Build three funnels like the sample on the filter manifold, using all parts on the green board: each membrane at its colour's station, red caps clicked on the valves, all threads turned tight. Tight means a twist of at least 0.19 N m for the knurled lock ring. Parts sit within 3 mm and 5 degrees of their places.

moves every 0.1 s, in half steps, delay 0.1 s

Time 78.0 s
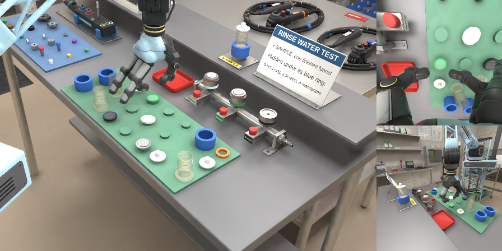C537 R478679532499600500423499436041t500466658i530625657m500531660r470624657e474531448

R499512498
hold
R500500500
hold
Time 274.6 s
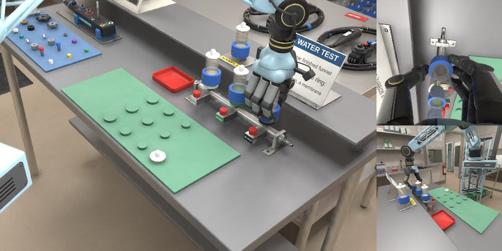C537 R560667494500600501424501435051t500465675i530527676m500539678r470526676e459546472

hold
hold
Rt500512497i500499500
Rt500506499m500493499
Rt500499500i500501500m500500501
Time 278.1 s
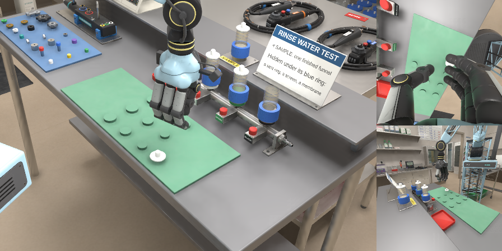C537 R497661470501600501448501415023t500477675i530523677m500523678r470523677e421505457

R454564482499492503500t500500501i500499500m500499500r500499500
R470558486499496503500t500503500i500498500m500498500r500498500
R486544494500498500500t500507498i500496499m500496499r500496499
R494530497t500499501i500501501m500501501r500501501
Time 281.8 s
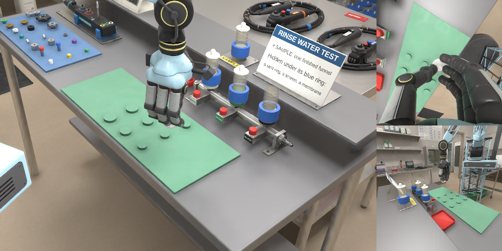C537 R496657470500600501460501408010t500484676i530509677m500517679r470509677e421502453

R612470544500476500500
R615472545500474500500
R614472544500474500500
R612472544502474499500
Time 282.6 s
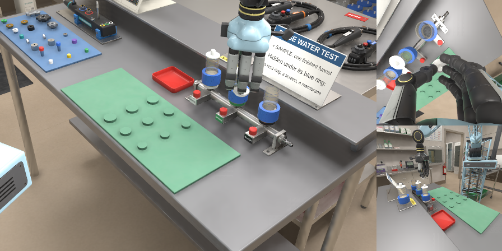C537 R540644487499600500491500400010t500484676i530509677m500517679r470509677e445517459

R577480529502486499500
R557496522502492499500
R534512513502496499500
R515518508
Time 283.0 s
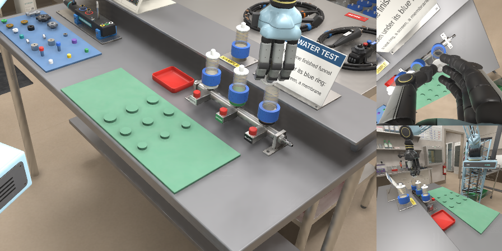C537 R557640492499600499501499400010t500484676i530509677m500517679r470509677e456526459

R505518502501498497500t500503499m500493497
R500514500
R500508500502500499500
hold
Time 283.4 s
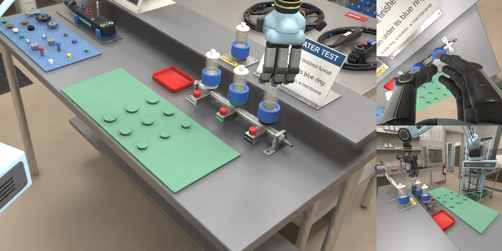C537 R559643493500600500503500400010t500484676i530509677m500517678r470509677e458528460

hold
hold
R498506501
R498514501
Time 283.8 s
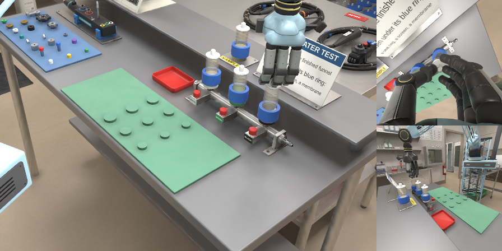C537 R559643493500600501502501400010t500484676i530509677m500517678r470509677e458528460

R498518501
R500514500
R500508500
R500504500
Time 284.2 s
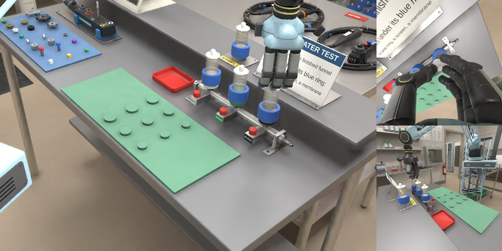C537 R559646494500600501502501400010t500484676i530509677m500517678r470509677e459529460

R500502500
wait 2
Rt500502500m500497499
R498498501t500499500m500499500
Ri500501500m500501500r500501500
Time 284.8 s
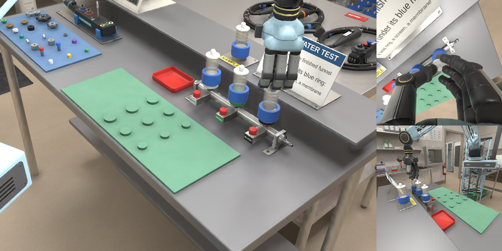C537 R559647494500600501502501400010t500483676i530509677m500517678r470509677e459530461

hold
Rt500499500i500502500m500501500r500502500
Rt500498500i500502500m500501500r500502500
Rt500495500i500506500m500505500r500506500
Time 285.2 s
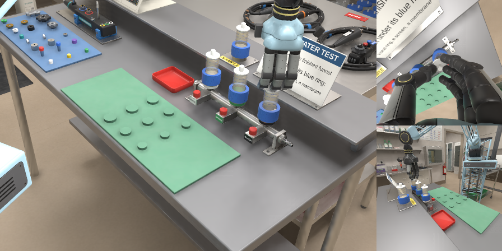C537 R559647494500600501502501400013t500482676i530510677m500518679r470510677e459529461

Rt500499499i500504500m500501499r500504500
R499492498t500497500i500507501m500503500r500507501
R497482495t500495500i500508501m500505500r500508501
R486460487t500491500i500511500m500508500r500511500
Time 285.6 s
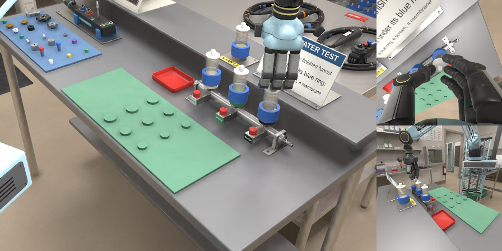C537 R559646494500600501502501400018t500479676i530516678m500521678r470516678e459529460

R477444478t500489500i500512500m500511500r500512500
R461432464t500488500i500513500m500511500r500513500
R450432452t500487500i500513500m500512500r500513500
R438440443t500487500i500512500m500512500r500512500
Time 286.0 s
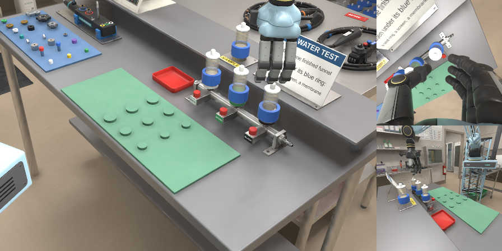C537 R553635488500600501502501400042t500468676i530530678m500533678r470530678e453521457

R433454438t500491500i500509500m500508500r500509500
R439476444498500501500i500505500m500503500r500505500
R450494452
R464508467m500499500
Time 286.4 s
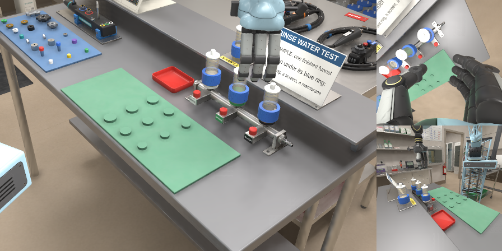C537 R540627477501600501502501400060t500458676i530540678m500542678r470540678e442507449

R478514480
R491512491
hold
hold
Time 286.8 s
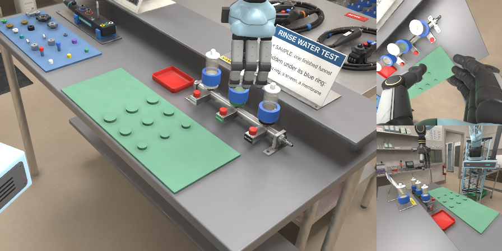C537 R536629473500600501502501400060t500458676i530540678m500541678r470540678e439504447

hold
hold
hold
hold
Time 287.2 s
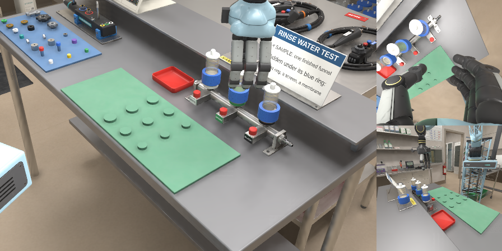C537 R536629474500600500502500400060t500458676i530540678m500541678r470540678e439504447

hold
hold
hold
hold
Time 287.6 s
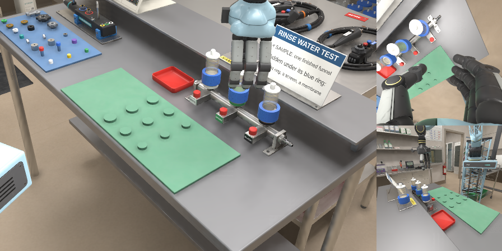C537 R536629474500600500502500400060t500458676i530540678m500541678r470540678e439504447

done
